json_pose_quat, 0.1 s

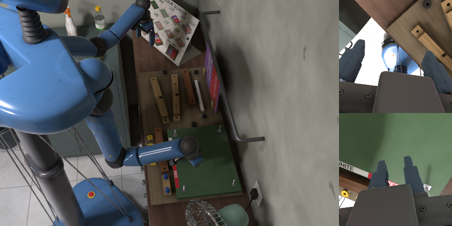R 362 -442 119, 28 9 -95, -14 -98 -13, 28. L 682 215 249, 0 0 -100, 0 -100 0, 94. Base. Camera -343 -992 1547, 45 45 -77, 71 -71 0
{"right": {"position": [0.362, -0.442, 0.119], "rotation": [0.057, -0.985, 0.081, -0.140], "gripper": 0.028}, "left": {"position": [0.682, 0.215, 0.249], "rotation": [0.000, -1.000, 0.000, 0.000], "gripper": 0.094}, "base": [0.000, 0.000, 0.000]}

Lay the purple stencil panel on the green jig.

{"right": {"position": [0.414, -0.423, 0.130], "rotation": [0.097, -0.972, 0.011, -0.216]}, "left": {"position": [0.682, 0.215, 0.250]}}
